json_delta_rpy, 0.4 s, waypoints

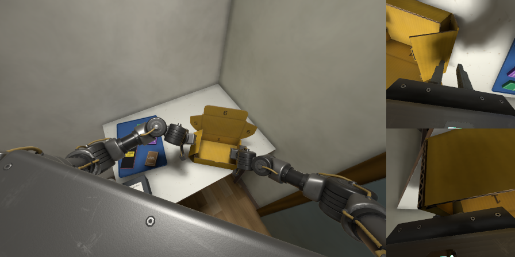R 563 -94 26, 59 7 -80, -11 99 0, 9. L 504 167 98, 42 -11 -90, -12 98 -17, 30. Base. Head 18 56. Camera 117 21 826, 53 17 -83, 30 -95 0

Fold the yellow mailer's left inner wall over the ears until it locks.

{"right": {"position": {"x": 0.5, "y": 1.1, "z": -3.2}, "rotation": {"roll": 0.1, "pitch": -0.5, "yaw": 0.2}, "grip": 0.00}, "left": {"position": {"x": 4.4, "y": -29.4, "z": 6.7}, "rotation": {"roll": 9.6, "pitch": -0.4, "yaw": 0.2}, "grip": 0.57}, "head": {"pan": -0.2, "tilt": 0.0}}
